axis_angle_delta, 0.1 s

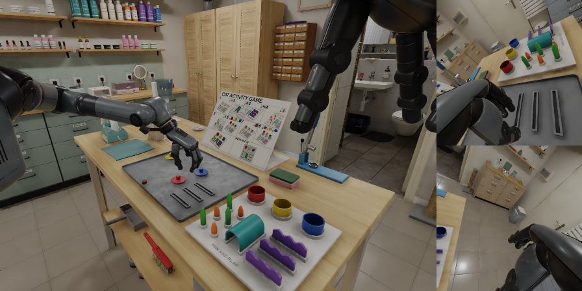R 650 -168 1264, 0 0 -100, 100 0 0, 96, tips 17 -13 122, 29 106 123, 6 107 125, -18 107 121. L 467 372 951, -1 1 -100, -95 33 1, 27, tips 17 -25 124, 26 -69 125, 6 -68 125, -13 -40 66. Camera 493 -353 1319, 11 92 -38, 99 -12 -1

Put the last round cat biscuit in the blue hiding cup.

right position: 0.0 0.0 0.0; rotation: -0.19 -0.76 -0.62 0.1
left position: -4.9 2.2 -0.3; rotation: -0.05 0.05 -1.00 8.4; gripper: 2.7; thumb: 0.0 0.0 0.0; index: 0.0 0.0 0.0; middle: 0.0 0.0 0.0; ring: 0.0 0.0 0.0
